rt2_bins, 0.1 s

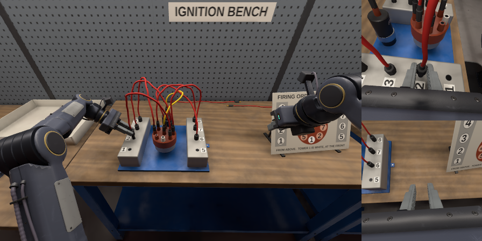R 426 -299 1136, 58 -2 -81, 2 -100 4, 23. L 578 237 982, 2 -77 -63, -100 -3 0, 20. Base. Camera 59 1 1433, 80 1 -60, 1 -100 0

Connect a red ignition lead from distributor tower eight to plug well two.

0 128 128 128 128 128 128 202 128 128 128 127 128 126 254 128 128 128
